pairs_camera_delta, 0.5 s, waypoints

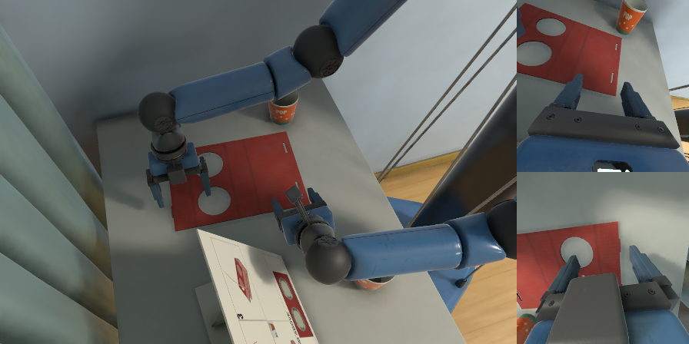R -165 49 876, 7 70 71, -96 24 -15, 94. L 77 62 850, -16 -37 91, 96 -28 6, 70. Base. Camera 818, -1 -54 -84

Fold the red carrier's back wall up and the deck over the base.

R: position x=+0 y=+6 z=+9 rotation rx=+4.4 ry=-0.9 rz=+0.6 | L: position x=-2 y=-4 z=+21 rotation rx=-0.2 ry=-0.2 rz=-0.1 | base forward=+0 left=+0 turn_left=+0.0
